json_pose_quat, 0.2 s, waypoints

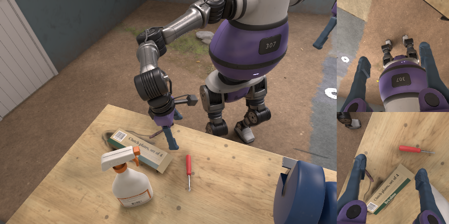R 490 -592 134, 6 22 -97, 89 -45 -5, 100. L 444 -24 282, 0 0 -100, 0 -100 0, 100. Camera 872 -696 666, -65 15 -74, 31 95 -9
{"right": {"position": [0.490, -0.592, 0.134], "rotation": [0.081, -0.848, -0.518, -0.083], "gripper": 0.100}, "left": {"position": [0.444, -0.024, 0.282], "rotation": [0.000, 1.000, 0.001, 0.000], "gripper": 0.100}}

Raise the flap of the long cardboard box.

{"right": {"position": [0.508, -0.605, 0.126], "rotation": [0.054, -0.891, -0.450, -0.035]}}
